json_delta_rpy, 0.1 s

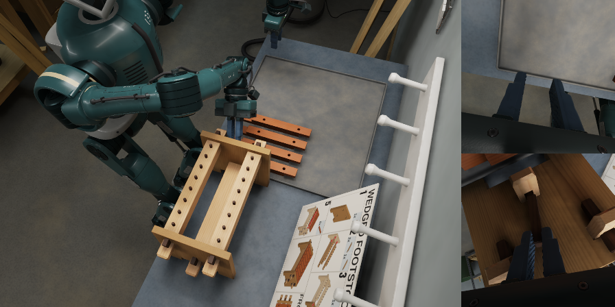R 405 -74 965, 20 -71 -68, 97 2 26, 11. L 401 321 997, 0 1 -100, -3 -100 -1, 30. Base. Camera 663 -594 1863, -24 46 -86, 93 37 -7

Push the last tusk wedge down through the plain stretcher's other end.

{"right": {"position": {"x": -0.6, "y": -0.4, "z": -0.9}, "rotation": {"roll": 0.1, "pitch": 0.8, "yaw": 0.0}, "grip": 0.00}}
